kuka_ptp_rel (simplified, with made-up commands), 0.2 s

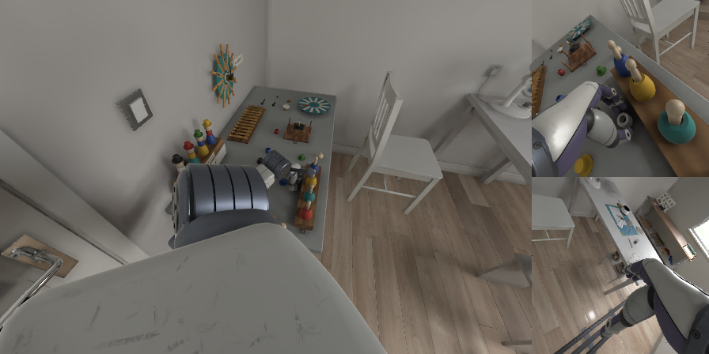R joints 110 4 -83 69 -108 90 -116, 621 67 1240, 0 0 -100, 100 0 0, 96, tips 15 -12 123, 21 106 124, 4 106 125, -13 107 122, -28 104 102. L joints -21 19 37 115 21 -69 28, 358 526 806, 11 -11 -99, -68 -74 0, 33, tips 15 -22 124, 24 -71 125, 6 -70 125, -10 -40 66, -21 -39 59. Torso joints 726. Base. Head 71 48. Camera 76 74 1435, 22 63 -75, 94 -33 0

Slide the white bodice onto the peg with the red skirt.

L: PTP_REL {A1 -0.07, A2 -0.24, A3 -0.16, A4 -0.65, A5 -0.13, A6 0.82, A7 -0.21}
L: GRIP(24.8)
L: SET_thumb({thumb_x 0.1, thumb_y -2.2, thumb_z 0.0})
L: SET_index({index_x 0.0, index_y 2.4, index_z 0.0})
L: SET_middle({middle_x 1.0, middle_y 2.5, middle_z 0.0})
